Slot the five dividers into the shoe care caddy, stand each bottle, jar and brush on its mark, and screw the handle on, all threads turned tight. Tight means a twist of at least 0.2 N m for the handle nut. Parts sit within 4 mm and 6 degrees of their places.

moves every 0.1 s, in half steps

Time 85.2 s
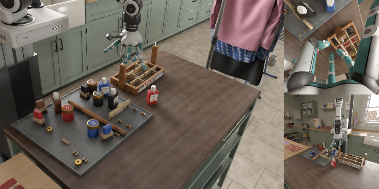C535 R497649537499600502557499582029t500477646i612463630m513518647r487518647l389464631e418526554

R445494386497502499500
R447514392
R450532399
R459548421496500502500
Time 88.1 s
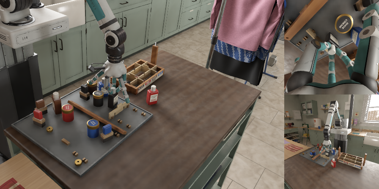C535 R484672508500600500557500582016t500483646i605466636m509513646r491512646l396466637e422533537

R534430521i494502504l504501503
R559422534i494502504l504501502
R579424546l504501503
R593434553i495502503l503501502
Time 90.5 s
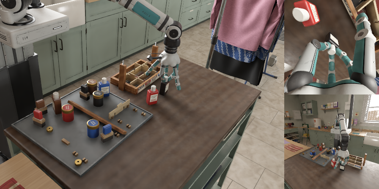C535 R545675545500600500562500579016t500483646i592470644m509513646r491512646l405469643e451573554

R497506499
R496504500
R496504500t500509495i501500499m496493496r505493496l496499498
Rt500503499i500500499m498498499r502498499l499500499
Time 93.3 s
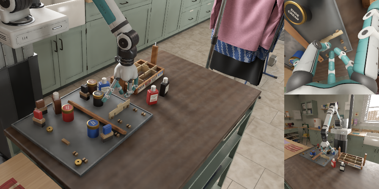C535 R495673501501600500587499450014t500485647i610464632m509512647r491512647l391464632e428540534

R465536473501526502500
R481528486500514500500l496499496
R491518493
R493510499498502501500
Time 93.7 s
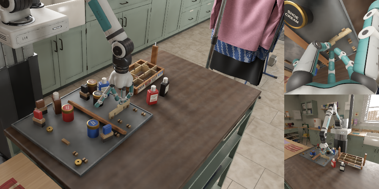C535 R492679498500600500581500442014t500485647i610464632m509512647r491512647l390464632e428543531

R496504500l497499497
hold
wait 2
R500506500
R500516500502498499500
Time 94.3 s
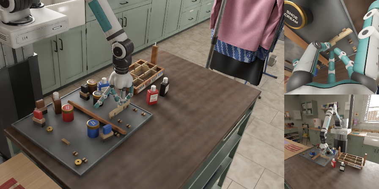C535 R492680498500600499581500442014t500485647i610464632m509512647r491512647l390464632e429544531

R497522499
R497522499
R498520501
R498518501t500502500i502499498m499498500r501499500
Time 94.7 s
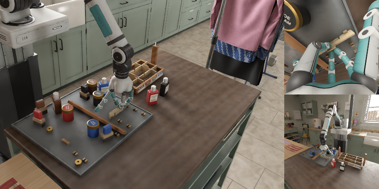C535 R492685498500600500582500442014t500485647i610464632m509512647r491512647l390464632e431547530

R497512499t500505500m497496500r503496500
R497506499m497496500
Rt500505500m497495500r503496500
Rt500505500m496495500r504495501
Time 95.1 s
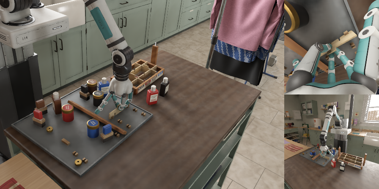C535 R492687498500600500582500442006t500490647i610464631m507509647r493509647l390464632e432548529

Rm495494502r505494502
Rt500502498m496496498r504496499
R496496500t500505496i500500499m495494493r505495493l499500499
R496484500t500509494i497501503m493493491r506493491l503501502
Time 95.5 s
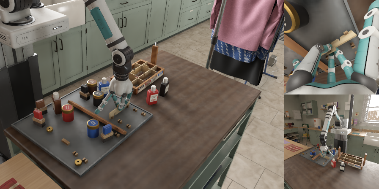C535 R492687498500600500582500442003t500490647i610464632m506507649r494507650l390464632e432548529

R498464501i494502505r506493492l505502505
R499434503i494502505m494493494r506493494l505502504
R499408509500496500500t500507496i495502504l504501503
R502392521500486500500i495501503l504501503
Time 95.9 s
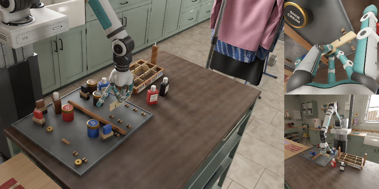C535 R492674499500600500582500443002t500492646i603467638m506507647r494507648l397467638e427540532

R508388536500478500500i497501502l504501503
R514398557500468500500i497501502l502501501
R518418577501456502500i495502503
R526442595501444502500
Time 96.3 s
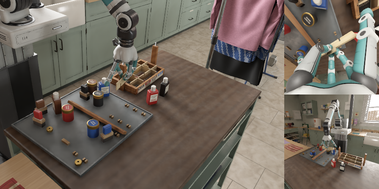C535 R495655509500600500592499460002t500492646i599468640m506507647r494507647l401468641e419529542

R530464606500436500500
R529486613502434499500i497501502
R529504613502434499500
R529520613503434501500
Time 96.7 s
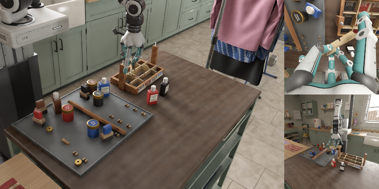C535 R502649536500600500599500514002t500492646i594469643m506507647r494507647l405469643e420527552

R528532612500434500500
R527542608500436500500
R525548604502440499500
R525556598502444499500
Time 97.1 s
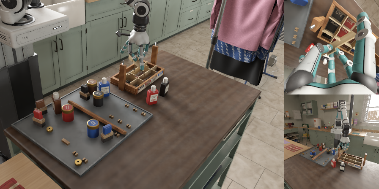C535 R508658560499600500581501559002t500492646i593470644m506507647r494507647l405469643e428533562

R521560589502448499500
R516556567502460499500
R510548546501472497500
R505536528501484497500
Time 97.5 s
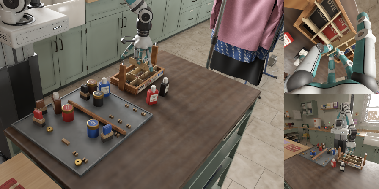C535 R513671575499600500559501581002t500492646i593470644m506507647r494507647l405469643e435542569

R502524514502492499500
R499516507
R496510502
hold
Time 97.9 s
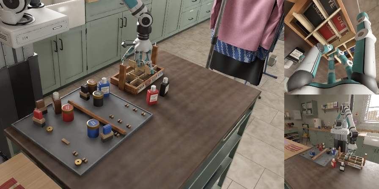C535 R513675578500600500556500583002t500492646i593470644m506507647r494507647l405469643e437544570

hold
R497498499
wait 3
R496502500501498497500
R494508500
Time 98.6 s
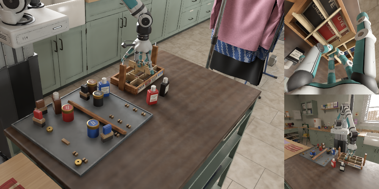C535 R513676578500600501555499583002t500492646i593470644m506507647r494507647l405469643e437544570

R496512500501500497500
R497514499
R497522499
R497528499
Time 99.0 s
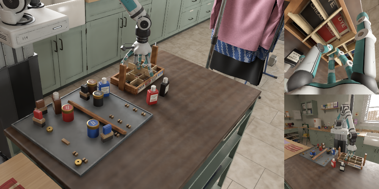C535 R513680578501600501555498583002t500492646i593470644m506507647r494507647l405469643e439546570

R497528499
R496524500i501500499r507493494l496498497
R498518501
R498512501
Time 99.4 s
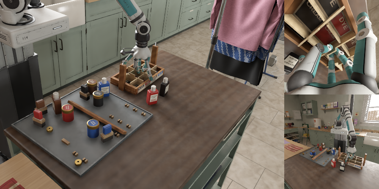C535 R513686578501600501555498583002t500492646i594470643m506507647r494507647l405469643e441550570

Ri498500501
hold
hold
Rt500503498m497496497r503497497l498499499
R497496499t500499500i502500499m500499500r500499500l499500500
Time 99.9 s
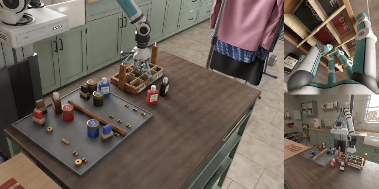C535 R513687578501600501555498583003t500491646i592470644m507507647r494508647l405469643e441550570

Ri502500499m500501500r500501500
Rm500501500r500501500
Rt500500499m500501499r500501499
Rt500499499i502499499m501501499r499501499l498499499
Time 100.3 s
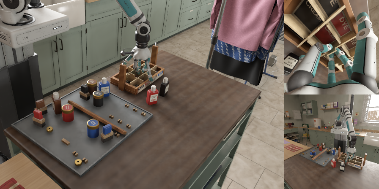C535 R513686578501600501555498583006t500490646i593470643m507509647r493509647l406469644e441550570

Rt500494500i505498497m503504500r498504500l495498497
Ri511496493m502503500r498503500l490497493
Rt500497501i511496492l487496490
R496488500i509497493
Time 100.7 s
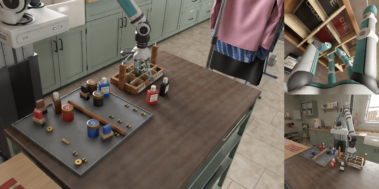C535 R513686578501600501555498583014t500485646i604466637m510512647r491512647l397466638e441550570

R496472500l494498495
R495444498t500496500i505498496m502503500r498503500l496499497
R491416493t500493500m503506500r497505500l496499497
R479396480500498500500i505499496r497505500
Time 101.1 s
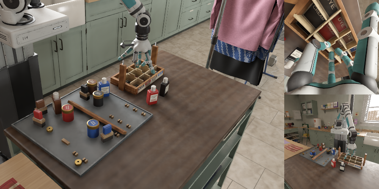C535 R512672577502600501555498583022t500480647i607465634m511515647r489515647l393465634e436543570

R464392465t500497500i504499496m502503500l496499496
R448402448i504499496l496499496
R435420431
R425438422501498502500i505498496
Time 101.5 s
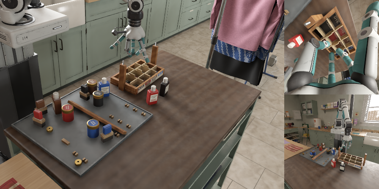C535 R500653564502600502554498584027t500479647i608465633m513517647r488517647l392465634e421528564

R419452416
R415466414498498501500
R412478411498498501500
R412488411i501500499
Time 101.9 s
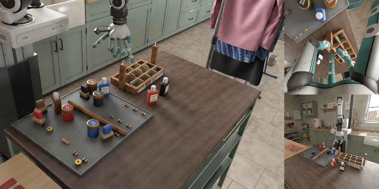C535 R482646545502600502553498585027t500478647i612463629m513517647r487517647l392465634e406518558

R411494409499498503500
R411500409
R413506408498498501500
R414512410498498501500
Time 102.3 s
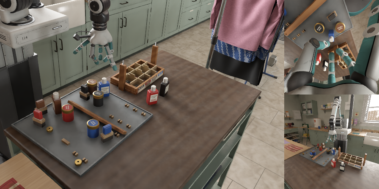C535 R464647525501600501552498586027t500478647i613463629m513517647r487517647l392465634e396514552

R412516411
R412518411498498501500
R413522408
R414526410496498502500
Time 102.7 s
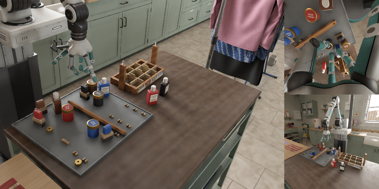C535 R445651505502600501551498586027t500478647i613463629m513517647r487517647l392465634e390513547

R414530410
R414534412499498503500
R416536411
R417542413498498501500
